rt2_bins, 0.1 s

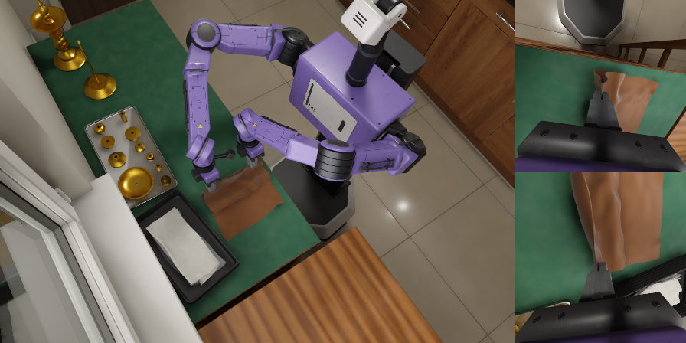R 521 -105 64, 3 22 -98, 12 97 22, 2. L 354 -85 63, 3 22 -98, 13 97 22, 2. Base. Camera 796 329 1335, -31 -27 -91, -76 65 7

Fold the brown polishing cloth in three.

0 127 122 123 131 128 128 255 127 122 123 130 128 128 254 128 128 128
